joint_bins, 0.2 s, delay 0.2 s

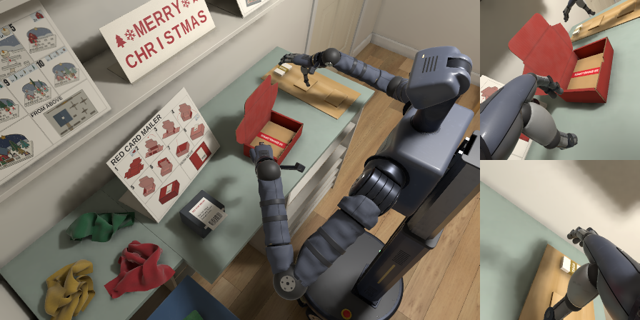R joints 35 46 -26 101 31 -66 32, 637 -323 974, 25 0 -97, 97 -5 25, 96, tips 15 -34 108, 21 127 109, 4 128 111, -12 129 107, -30 123 85. L joints 15 59 -11 132 73 -62 -3, 438 191 1013, 18 -19 -97, -64 72 -26, 72, tips 15 -4 125, 24 -91 125, 7 -91 125, -10 -40 66, -21 -39 60. Torso joints 717. Base. Camera 41 852 2033, 37 -48 -79, -79 -61 0

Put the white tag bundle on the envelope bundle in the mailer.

151 118 124 81 136 135 104 255 128 128 128 128 128 128 128 128 128 128 128 128 128 128 128 128 128 128 128 128 128 128 193 128 128 128 128 128 128 128 128 128 128 128 128 128 128 128 128 128 128 128
